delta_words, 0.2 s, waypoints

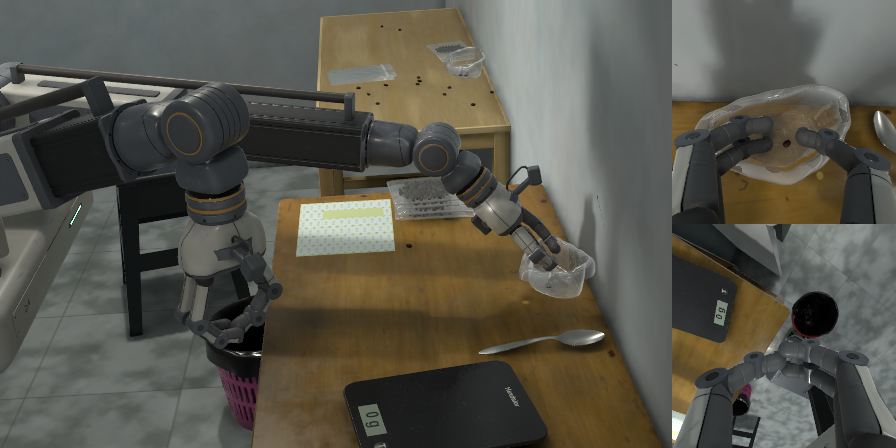R -148 574 925, 0 100 1, -82 1 -57, 0, tips 0 -6 129, 12 3 130, -12 4 130. L 274 728 1330, 68 72 -15, -9 -13 -99, 21, tips 0 20 130, 12 -18 130, -12 -19 131. Camera 766, -3 44 90, 100 7 0

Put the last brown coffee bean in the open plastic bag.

R right 0t500501499i500499499m500500500 L left 7 up 23 away 2 tipaway 0 close 1t500500500i500500500m500500500
